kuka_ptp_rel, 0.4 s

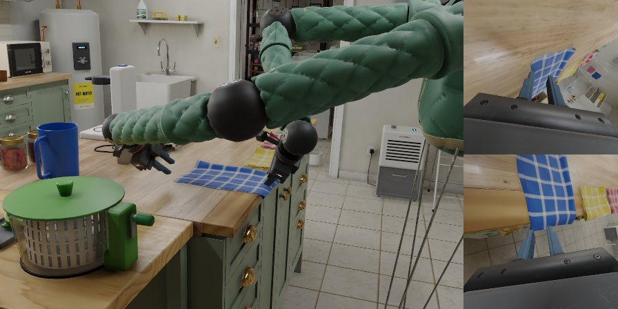R joints 91 -4 -123 110 67 -102 110, 556 120 974, 46 -51 -72, 0 -82 58, 25. L joints 70 33 -86 66 127 -78 -168, 870 132 970, -38 -66 -65, -1 -70 71, 25. Torso joints 856. Base. Camera 264 1320 1400, 31 -91 -28, -94 -33 2

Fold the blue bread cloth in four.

R: PTP_REL {A1 0.16, A2 -0.14, A3 0.51, A4 0.19, A5 0.39, A6 -0.42, A7 0.06}
L: PTP_REL {A1 0.14, A2 0.07, A3 0.27, A4 -0.26, A5 -0.04, A6 -0.51, A7 -0.01}
